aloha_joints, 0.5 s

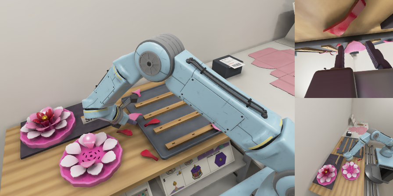R joints -27 56 9 83 -72 86 -63, 579 196 42, 8 -66 -74, 99 15 -3, 49. Torso joints 530. Base. Camera -27 386 615, 74 -32 -59, -45 -89 -8
[-0.478, 0.970, 0.158, 1.452, -1.253, 1.504, -1.102, 0.68, 0.530, 0.000, 0.000, 0.000]

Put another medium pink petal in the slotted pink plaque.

[-0.481, 0.938, 0.153, 1.452, -1.248, 1.532, -1.139, 0.56, 0.530, 0.000, 0.000, 0.000]
